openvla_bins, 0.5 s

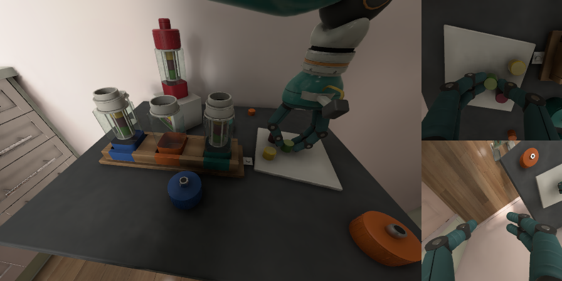R 455 -38 67, -2 75 67, -76 -45 47, 51, tips 0 -35 145, 12 34 147, -12 34 146. L 177 2 319, 0 77 64, -99 -10 13, 18, tips 0 18 145, 12 -17 147, -12 -18 146. Base. Head 20 40. Camera 243, 0 -77 -64

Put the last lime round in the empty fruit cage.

128 128 128 128 128 128 104 128 128 128 128 128 128 128 128 128 124 76 83 128 128 128 6 128 128 128 128 128 128 128 128 128 128 128 128 128 128
